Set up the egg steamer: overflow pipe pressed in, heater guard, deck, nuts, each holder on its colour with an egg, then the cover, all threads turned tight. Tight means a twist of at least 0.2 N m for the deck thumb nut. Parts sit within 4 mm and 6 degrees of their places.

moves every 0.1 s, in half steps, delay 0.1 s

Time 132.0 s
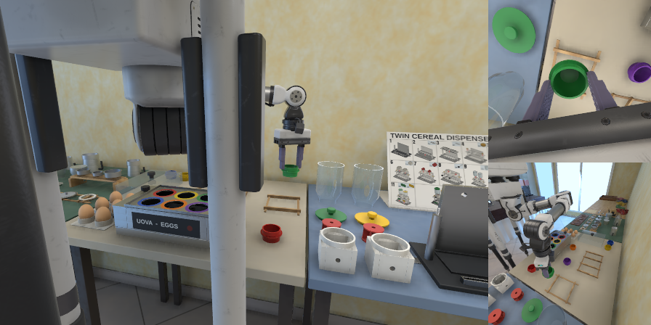C514 R541553448500600501405500470051e451489450

R491490394497490499500
R492496396499488498500
R489500399500488500500
R491508416498490501500
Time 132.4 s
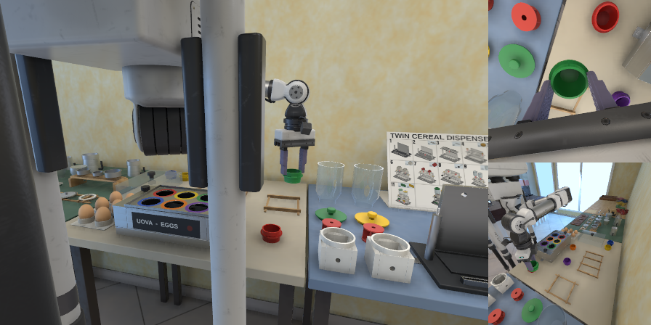C514 R539552425500600501408501461051e452484448

R495518444498492501500
R497518470497494499500
hold
R499502498
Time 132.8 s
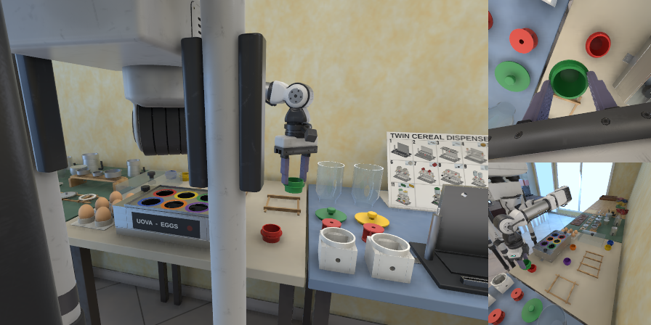C514 R538555417501600500410500457051e454484449

hold
hold
B500502500
B500506500
B499511500
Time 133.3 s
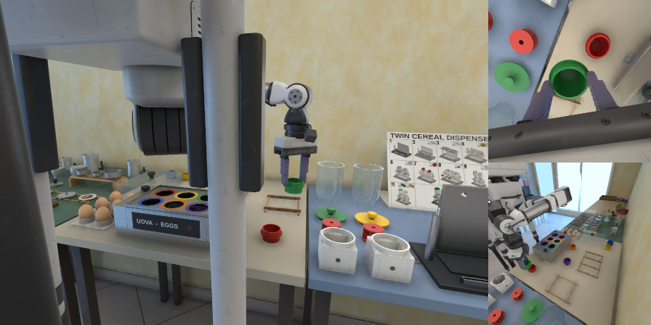C514 R538555417500600499409500457051e453484449

B498517500
B498523500
B498528500
B498532500
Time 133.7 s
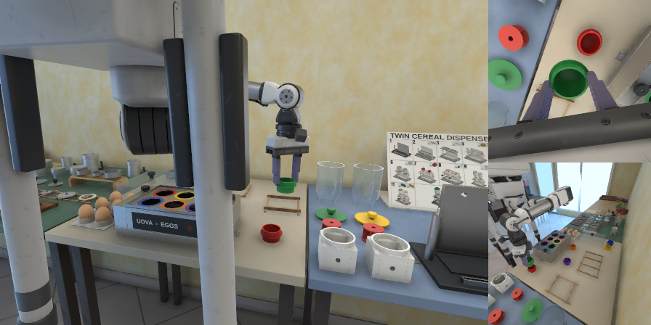C514 R530555419500600500409500458051e444484451

B497535499
B497538499
B496540500
B496541500
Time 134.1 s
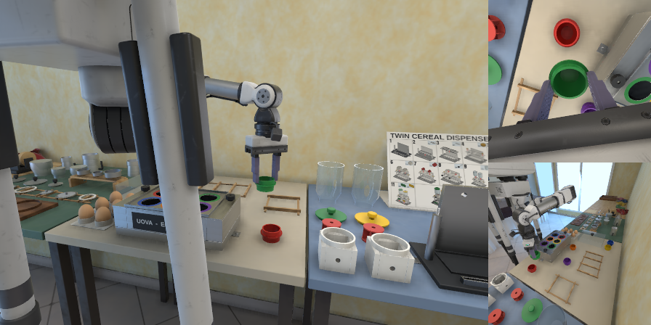C514 R514555421500600499409500458051e428484453

B497541500
B497541500
B497539500
B497537499
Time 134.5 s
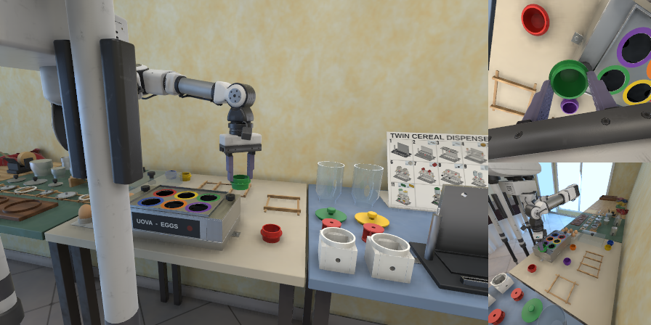C514 R496555424501600499409500458051e410484456

B497533499
B497529500
B498525500
B498520500
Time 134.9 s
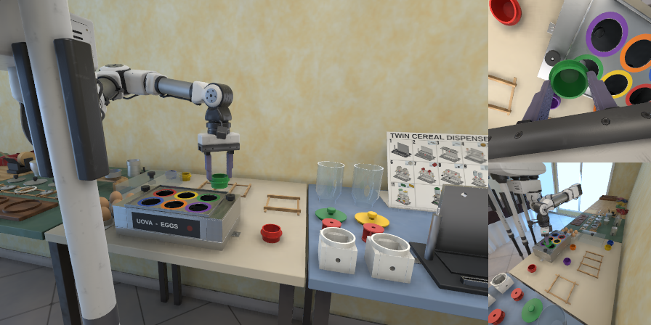C514 R482555426501600499409500458051e397484458

B499515500
R502500499 B499509500
hold
hold
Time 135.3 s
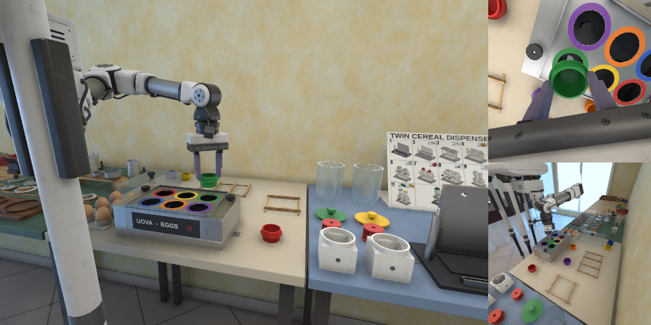C514 R476555427501600499409500458051e393484458

R502504499
R500518500
R499536503500498500500
R499546503
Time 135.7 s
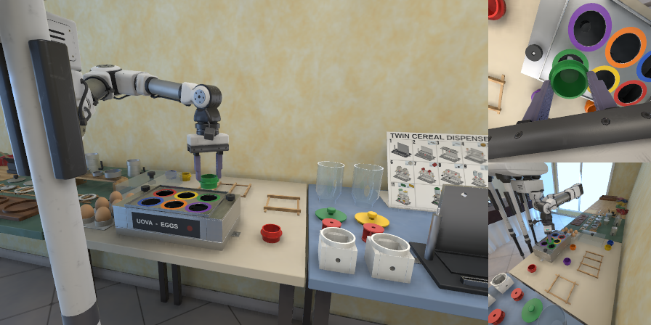C514 R477558427500600500409500458051e394486459

R500548500
R500544500
R500536500
R500522500
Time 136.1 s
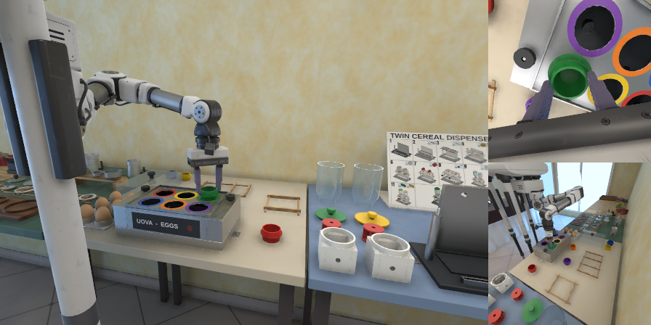C514 R477568427500600499410500457051e395491460

hold
hold
R500500500
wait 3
R500500500500500500517
hold
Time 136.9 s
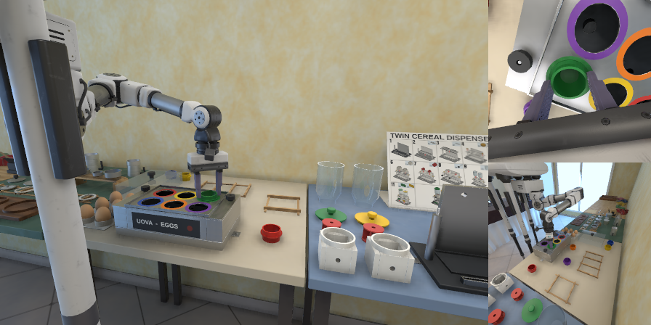C514 R477570427500600499410500457051e395491461

hold
hold
hold
hold
R500492500
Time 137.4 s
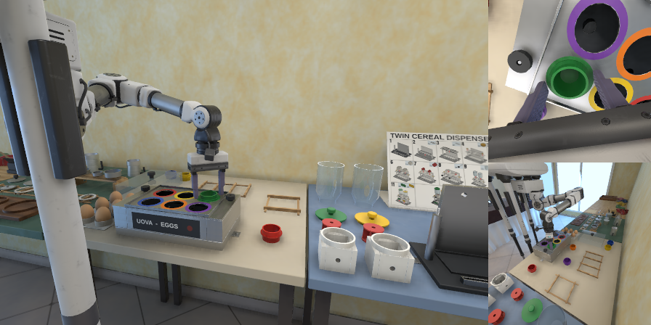C514 R477570427500600499410500457068e395491461

R501472502
R506456515
R518452542
R530466568
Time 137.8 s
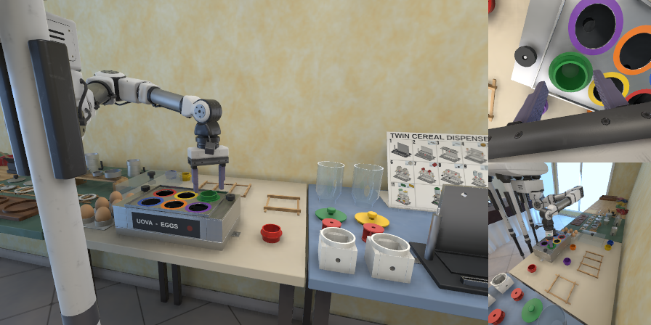C514 R478563429500600500410500457068e394488460

R538492588
R542516595503500501500
R541536594
R536554585
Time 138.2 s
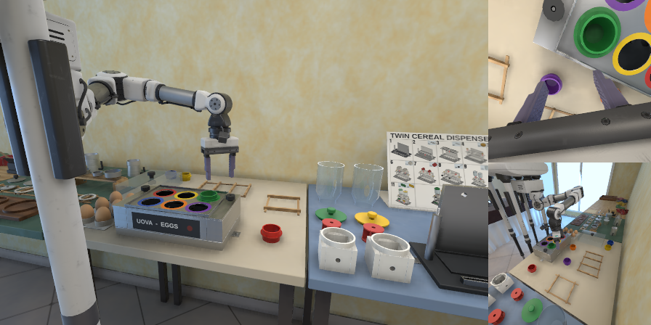C514 R486562449500600500410500457068e399491461

R529570571
R521574552
R513564529
R506544511
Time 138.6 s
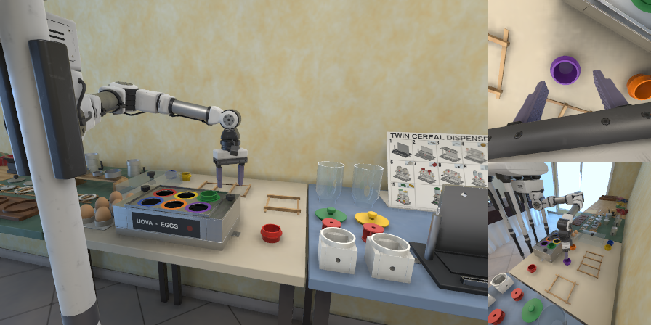C514 R491577462499600500410500457068e404500463

R502522504
hold
hold
R500512500
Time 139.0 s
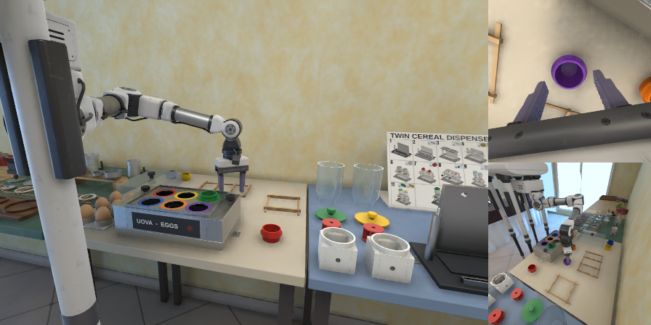C514 R492581463500600501410500457068e404502463

R500526500499500498500
R502532499
R500528500
R500516500
